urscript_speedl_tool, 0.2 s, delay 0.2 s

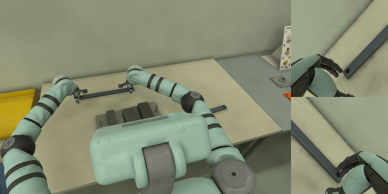R -70 680 710, 1 100 0, -28 0 96, 36, tips 13 15 104, 18 64 105, 3 63 105. L -348 679 634, 0 100 -1, 27 -1 -96, 52, tips 13 -7 105, 18 -72 105, 3 -71 105. Base. Camera 1583, 2 72 69, 100 -3 0

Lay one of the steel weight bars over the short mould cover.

speedl(in_tool([0.000, -0.006, -0.006, 0.00, 0.00, 0.00]), a=5) # right
rq_move(142) # right
set_thumb([0.000, 0.000, 0.000]) # right
set_index([0.000, 0.000, 0.000]) # right
set_middle([0.000, 0.000, 0.000]) # right
speedl(in_tool([0.000, 0.006, -0.006, 0.00, 0.00, 0.00]), a=5) # left
rq_move(90) # left
set_thumb([0.000, 0.000, 0.000]) # left
set_index([0.000, 0.000, 0.000]) # left
set_middle([0.000, 0.000, 0.000]) # left
set_base([0.045, -0.020, -0.01])
